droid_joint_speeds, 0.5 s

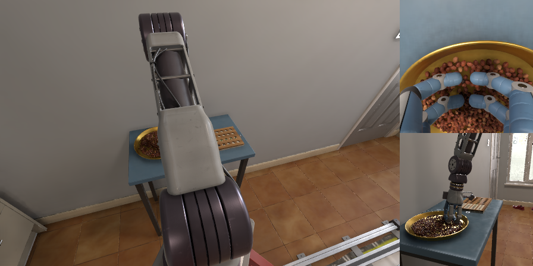R joints 54 59 101 31 13 -159, 583 -457 8, 18 -5 -98, 25 97 0, 10, tips 18 -13 132, 18 13 132, -18 11 130, -18 -11 131. Torso joints 527. Head -69 42. Camera 173 112 706, 27 -70 -66, -93 -36 0

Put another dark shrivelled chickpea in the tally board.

[-0.01, -0.04, -0.04, -0.15, 0.06, 0.16, 0.95, 0.000, 0.005, -0.004, 0.000, -0.007, -0.005, 0.000, 0.000, 0.000, 0.000, 0.000, 0.000, 0.000, 0.00, 0.00]
